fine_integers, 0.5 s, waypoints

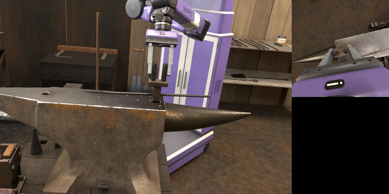R 696 510 456, 31 31 -90, 70 -71 0, 56. Camera 1385 1080 713, -69 -62 -37, -69 72 8
69646,50960,45623,-26889,-11052,-6161,5580

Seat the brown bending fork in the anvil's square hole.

69549,50922,42026,-26865,-11049,-6184,4566
